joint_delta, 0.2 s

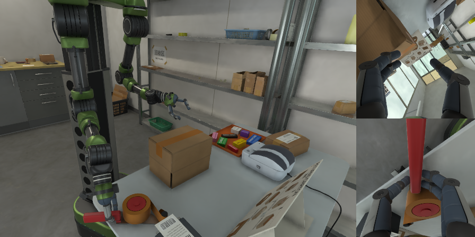R joints 35 -6 92 -8 -46 -157, 418 -454 38, 9 8 -99, -61 79 1, 18, tips 0 -18 146, 12 18 147, -12 16 144. L joints -23 -35 120 -109 -31 -31, 446 128 257, 85 -33 -42, 53 56 64, 60, tips 0 39 146, 12 -38 147, -12 -38 147. Torso joints 658. Base. Camera 848 -861 666, -37 85 -39, 91 41 4

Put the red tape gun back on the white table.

R498500499496499502505t500497500i500503500m500503500 L500500500500500500501t500500500i500500500m500500500 B500500500
